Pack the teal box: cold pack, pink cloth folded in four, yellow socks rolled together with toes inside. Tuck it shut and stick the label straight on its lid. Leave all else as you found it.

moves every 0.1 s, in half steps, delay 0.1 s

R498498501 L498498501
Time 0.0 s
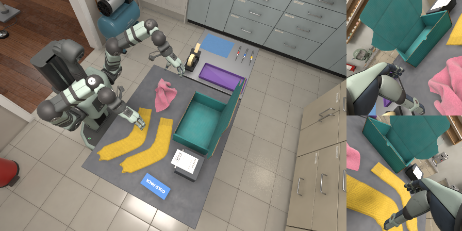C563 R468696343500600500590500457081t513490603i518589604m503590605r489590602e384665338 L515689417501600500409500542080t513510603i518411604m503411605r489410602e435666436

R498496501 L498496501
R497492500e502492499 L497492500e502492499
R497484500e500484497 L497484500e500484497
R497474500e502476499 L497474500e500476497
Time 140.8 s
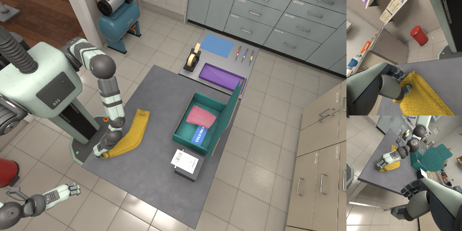C563 R412690261500600500582500558040t513513604i517566605m503565605r490566602e327634255 L428725312503600502591496541007t513466601i518447604m503444604r490445602e446625366

L503500505
L505500504t501495499i500505499m500502500r500503500
L505500504t501494499i499506499m500502500
L505502507t501494498m500503500r500502500
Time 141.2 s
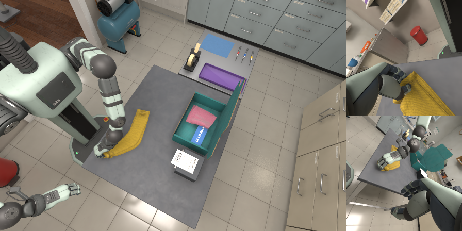C563 R412690261500600500582500558040t513513604i517566605m503565605r490566602e327634255 L428725313503600502591496541005t513465601i518448604m503447604r490448603e446625366

L505502507t501493498i499507499r500502500
Lt501492497i500507498m500504499r500502500
L505502504i500508498r500502500
Lr500502500
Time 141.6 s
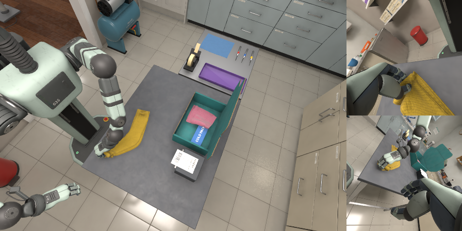C563 R412690261500600500582500558040t513513604i517566605m503565605r490566602e327634255 L429725313503600502591496541004t513465602i517448605m503449604r490450603e446625367

Lt501491497
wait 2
Li500508497m500504499r500501499
Li500509497
L501500504498500501500
L505488507496500508500t501490496r500501500
L511474509491500519500
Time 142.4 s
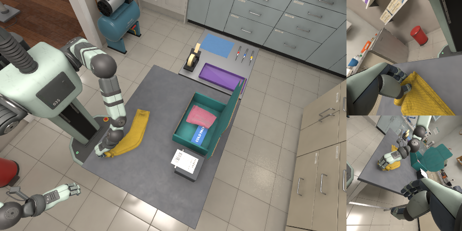C563 R412690260500600500582500558040t513513604i517566605m503565605r490566602e327634255 L429725313503600501591497541004t513465602i518449605m503449604r489452602e447625367

L520464511485500530500
L526466513483498539500
L531474517481498543500
L534486517479496544500
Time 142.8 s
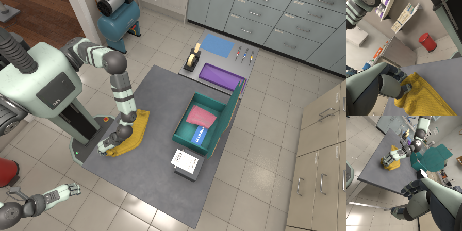C563 R412690261500600500582500558040t513513604i517566605m503565605r490566602e327634255 L432719314483598492590519541004t513465602i518449605m503449605r489453602e457629376

L533502516478496542500
L531516517480498541500
L529522516482498537500
L525522514485498530500t501491497
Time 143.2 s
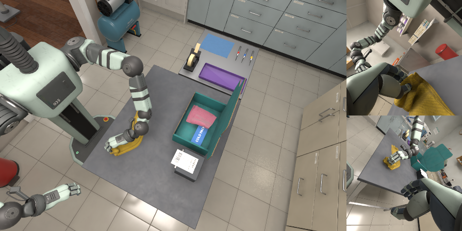C563 R413690261500600500582500558040t513513604i517566605m503565605r490566602e327634255 L439719317454586478578551537003t513465602i518448605m503449605r489453602e468649387

L514514510491498519500t501497499i499505498m501501499r500497500
Lt500507501i499498499m501496500r500492500
Lt499514502i500494500m500493500r500490500
Lt499515502i500493501m500493501r500492500
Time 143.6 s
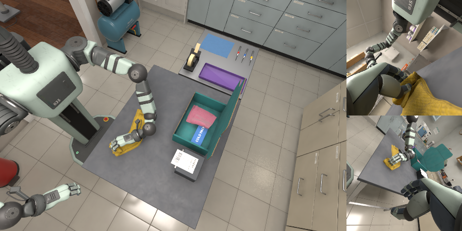C563 R413690261500600500582500558040t513513604i517566605m503565605r490566602e327634255 L442722319442577472569564534005t513466602i518448605m504448605r489450602e470664392

Lr500495500
hold
hold
L502498503t500504501
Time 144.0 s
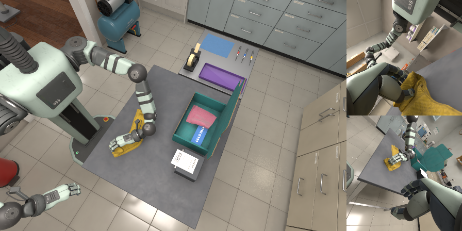C563 R412690261500600500582500558040t513513604i517566605m503565605r490566602e327634255 L442722318442577472569564534024t512478604i518442605m503441605r489441602e470664392

L515496511
L527488518500500497500t501505501i500498500m500499500r500498500
L524468517507500485500t501509500i500495500m500495500r500495500
L514450510514500471500t501513500i500492500m500492500r500492500
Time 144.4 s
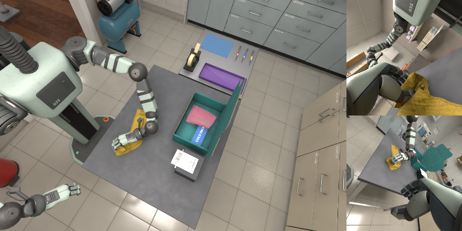C563 R413690261500600500582500558040t513513604i517566605m503565605r490566602e327634255 L446720320444578472570562535029t513482605i518440606m503440605r489440602e470664394

L494444499521502456500i500490500m500490500r500490500
L479448491525502448500t500508500i500490500m500490500r500489500
L466466487527502444500
L464486486527502444500r500496500
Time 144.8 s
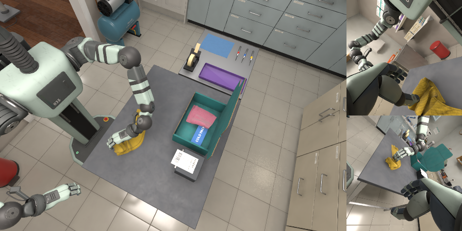C563 R412690261500600500582500558040t513513604i517566605m503565605r490566602e327634255 L445710320472595486586531541052t513494605i518429606m503429606r489428602e466635388

L466498487525502448500
L473502490520502459500
L484502494511502478500
hold
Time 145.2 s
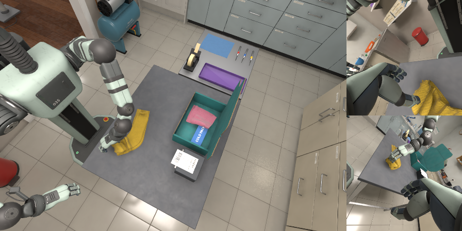C563 R412690260500600500582500558040t513513604i517566605m503565605r490566602e327634255 L440710317505600503591494542056t513496605i518427606m503427605r489426602e447615375

hold
hold
hold
hold
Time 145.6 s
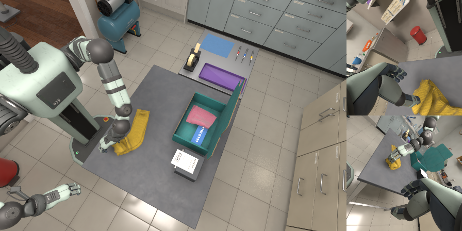C563 R413690261500600500582500558040t513513604i517566605m503565605r490566602e328634255 L440710317506600503591493542056t513496605i518427606m503427605r489426602e445614374

Le513504508
Le527508520
Le534514527
L500500503499500498500e533518526
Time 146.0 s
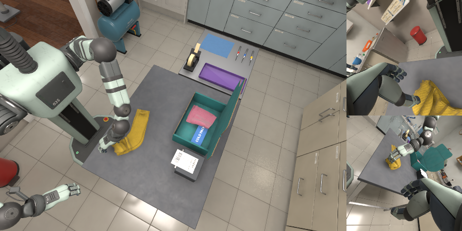C563 R412690260500600500582500558040t513513604i517566605m503565605r490566602e327634255 L440710317506600503591493542056t513496605i518427606m503427605r489426602e447615376

Le532520524
Le532524521
Le530528518
L500500503502500499500t500499500m500501500r500501500e525528512
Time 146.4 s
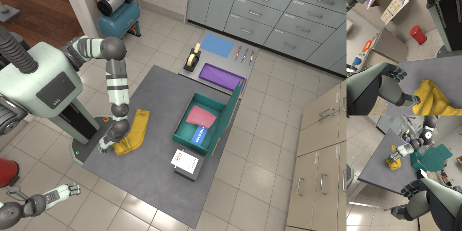C563 R412690261500600500582500558040t513513604i517566605m503565605r490566602e327634255 L439710317507600503591493542056t513496605i518427606m503427605r489426602e454618381

L500512503507500485500t500496500i500504500m500505500r500505500e502512489
L498528504512500472500t500492500i500507500r500508500
L494542502516500464500t500490500i500504500m500505500r500505500
L494548502518498463500t499496500i500504500m500505500r500505500
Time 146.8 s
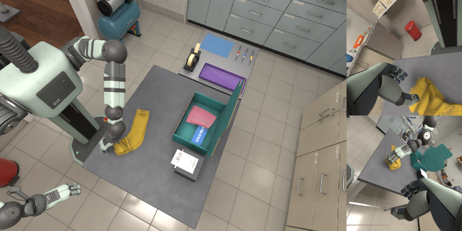C563 R413690261500600500582500558040t513513604i517566605m503565605r490566602e327634255 L440714317519598509589479541046t513491605i518432606m503431606r489432602e455620380

L497546502513498474500t499497500i500504500m500505500
L501540504504500488500t500498500i500502500m500501500r500505500
L505526507t501492499i500505499m500502499r500506500
L505510507t500499500i500503500m500503500r500502500
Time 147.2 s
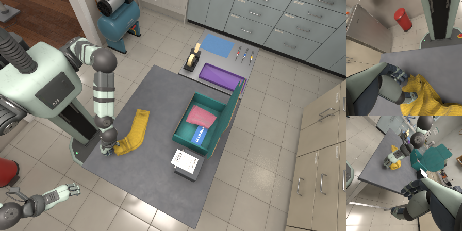C563 R412691260500600500582500558040t513513604i517566605m503565605r490566602e327634255 L440723317534593516584462539038t513486605i518435606m503435606r489437602e447621370

L503502505500500500500t500497500i500505500m500505500r500503500
L503502505t500496500i500504500m500505500r500504500
L505502504i500505500m500505500r500505500
L506502505t500495500i500505500m500505500r500505500
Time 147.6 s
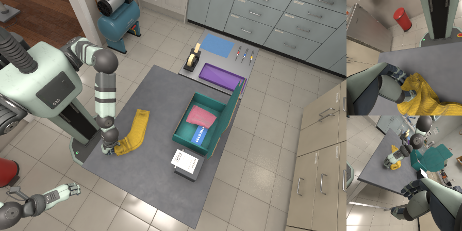C563 R412690261500600500582500558040t513513604i517566605m503565605r490566602e327634255 L441724318534593516584462539027t513481605i518441605m504441605r489441602e448622370

L505502507t500496500i500504500m500505500r500504500
L505500507t499496500i500505500m500505500r500504500
L503500505t500496500i500504500m500505500r500504500
L505500504t500496500i500505500m500505500r500504500
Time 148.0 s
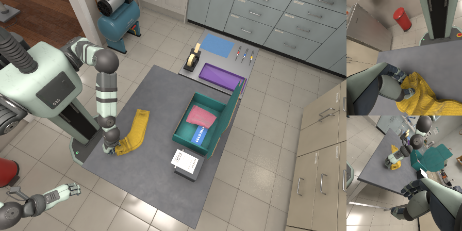C563 R412690261500600500582500558040t513513604i517566605m503565605r490566602e327634255 L442724319534593516584462539017t513476605i518447605m504447605r489446602e448622370

L505502504t500495500i500504500m500505500r500504500
L503502505t500495500i500505500m500504500r500505500
Lt500494500i500505500m500506500r500506500
L501500504t500494500i500506500m500506500r500506500
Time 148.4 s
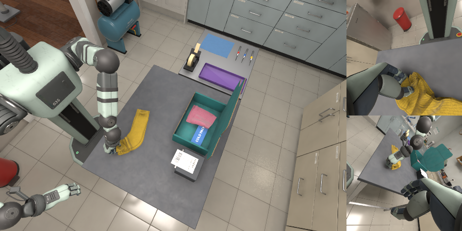C563 R412690260500600500582500558040t513513604i517566605m503565605r490566602e327634255 L443725319534593516584462539009t513473605i518452606m504452606r489452603e449623370

Lt500492499i500506499m500506499r500506499
Lt500496499i500507499m500507499r500506499
Li500506499m500507499r500506500
Lt500490497m500503498
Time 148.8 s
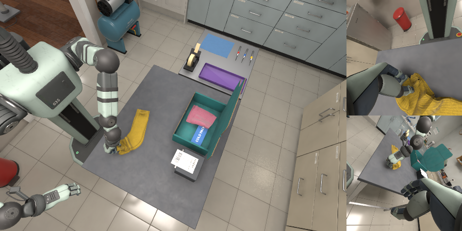C563 R412690261500600500582500558040t513513604i517566605m503565605r490566602e327634255 L443725319534593516584462539006t513474606i518454606m503456607r489459602e449623371

Lt501482495i499508497m500503497
Lt502475492i498511495m501505496
Lt502474491i498512495
hold
Lm500507497
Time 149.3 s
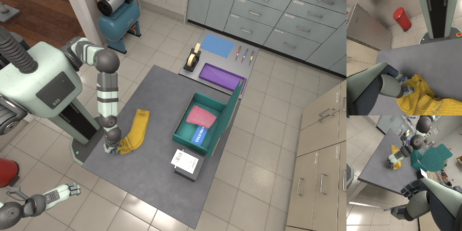C563 R412690261500600500582500558040t513513604i517566605m503565605r490566602e327634255 L443725319534593516584462539004t512474606i517457606m504457606r489462603e449623370

hold
hold
hold
hold
L500498503498500501500
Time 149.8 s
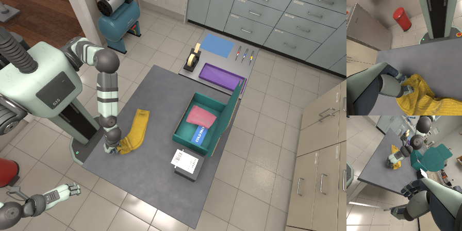C563 R412690261500600500582500558040t513513604i517566605m503565605r490566602e327634255 L443725319534593516584462539004t512472606i516455606m502456606r489462603e449623371

L506484505493500515500
L514468510486498529500
L522462514480496541500
L524466517476494546500
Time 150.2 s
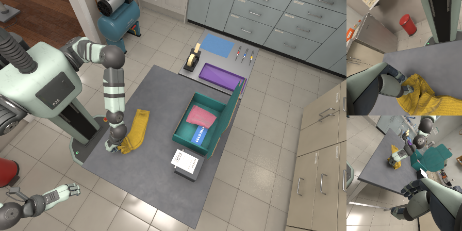C563 R412690260500600500582499558040t513513604i517566605m503565605r490566602e327634255 L445721320521597510588477542004t512472606i516454606m502456606r489462603e454623376

L527472518473492548500
L527480518473490548500
L530490518473488548500
L528500519472488547500
